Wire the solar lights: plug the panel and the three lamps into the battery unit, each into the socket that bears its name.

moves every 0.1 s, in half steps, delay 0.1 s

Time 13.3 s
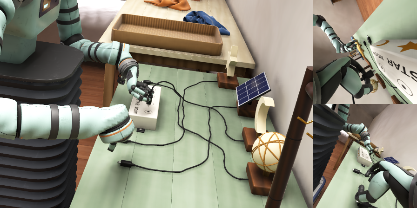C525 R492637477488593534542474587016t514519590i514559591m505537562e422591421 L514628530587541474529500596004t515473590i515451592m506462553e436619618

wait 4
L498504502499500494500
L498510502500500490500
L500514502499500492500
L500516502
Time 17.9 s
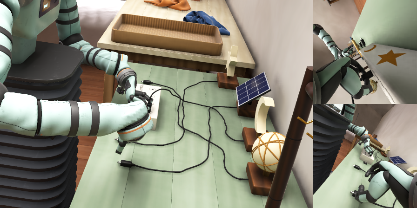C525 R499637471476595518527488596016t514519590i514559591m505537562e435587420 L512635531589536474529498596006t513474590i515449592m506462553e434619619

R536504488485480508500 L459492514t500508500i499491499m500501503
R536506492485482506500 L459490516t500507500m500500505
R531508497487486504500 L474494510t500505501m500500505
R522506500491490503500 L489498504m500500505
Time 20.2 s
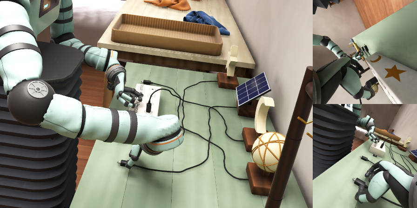C525 R500649471456590506513500599016t514519590i514559591m505537562e452589429 L505634533589536474529498596017t513481591i514440591m505463562e427619622

R497518504
R498508502
R498500500498500500500
hold
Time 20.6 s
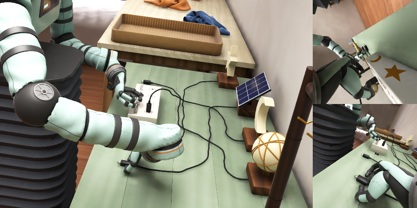C525 R500651472454589506513500599016t514519590i514559591m505537562e453590430 L505634533590536474529498596017t513481591i514440591m505463562e427619622

Rt500499501i500501501
L500496500
Rt500502501i500498501
Rt500505500i500496500
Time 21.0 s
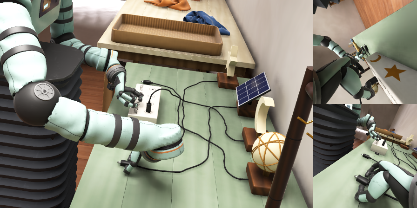C525 R500651472454589506513500599015t514520591i514559591m505537562e453590430 L505634533589536474529498596017t513481591i514440591m505463562e427619622

R498498498i500495500
R498500498i500495500
Ri501495500
Ri501496500
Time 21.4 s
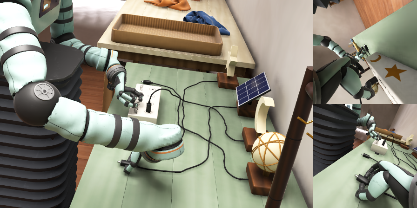C525 R500652471454589506513500599009t515524590i515554591m505537562e453590430 L505634533589536474529498596017t513481591i514440591m505463562e427619622

Rt500502500i501496500
Rt500503500i500496500
Rt500504500i500496500
R498496502t500499500i500499500 L497496504500500502500
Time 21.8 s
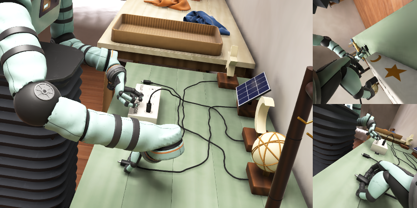C525 R500652471454589506513500599005t515525590i515550591m505537562e453590430 L505634533589536474529498596017t513481591i514440591m505463562e427619622

R500484502500500498500t500504498i501496498m500500499 L494492511499498508500
R501466506499500494500t501510495i502490494m500500497 L492486523497494516500
R511440522499498484500t501511495 L491480543498492524500
R520420538499498471500t500506498i501494497m500500497 L492474563497490530500e489490533
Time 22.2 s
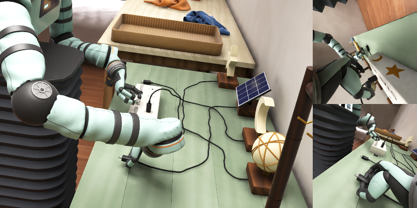C525 R501645473460591505512500599003t515527589i515548591m505537560e452588427 L504632538586546476525503597017t513481591i514440591m505463562e425619624

R529418555497498467500t500506498i501494497m500500497 L497474583496490534500e496482550
R535424569499496467500t500508497i501492496 L499476593496490534500e505472566
R540434577499496469500t501510496i502491495m500500497 L502478598495492532500e511462579
R541444582499498469500t501511495i502490494 L504480600495492530500
